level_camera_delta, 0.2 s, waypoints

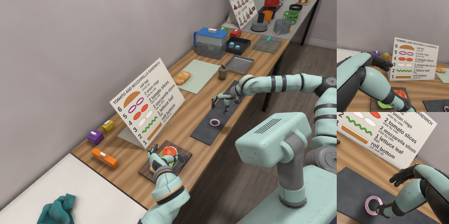R 187 761 790, -17 98 -12, -74 -4 67, 53, tips 13 10 105, 20 75 106, 5 76 105. L -51 578 420, 41 49 77, 89 -6 -45, 81, tips 13 10 103, 18 -89 104, 3 -89 105. Base. Camera 887, -6 69 72, 100 9 0

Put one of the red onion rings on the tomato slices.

R493544509510492490515t500489500i500504499m500504499 L500500500500500500500 B500500500
